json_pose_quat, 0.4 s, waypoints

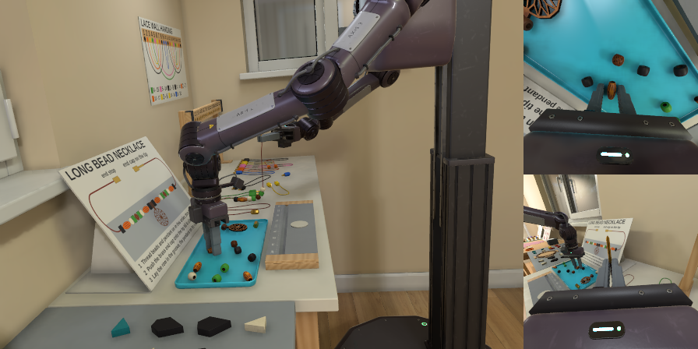R 442 -175 208, 71 71 0, 71 -71 -1, 4. L 540 240 17, 0 0 -100, -61 79 0, 24. Base. Camera 305 1141 417, 11 -96 -24, -99 -9 -8
{"right": {"position": [0.442, -0.175, 0.208], "rotation": [0.273, -0.654, -0.268, -0.652], "gripper": 0.004}, "left": {"position": [0.540, 0.240, 0.017], "rotation": [0.001, -0.323, 0.946, -0.001], "gripper": 0.024}, "base": [0.000, 0.000, 0.000]}

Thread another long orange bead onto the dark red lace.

{"right": {"rotation": [0.273, -0.654, -0.269, -0.652], "gripper": 0.000}, "left": {"gripper": 0.008}}
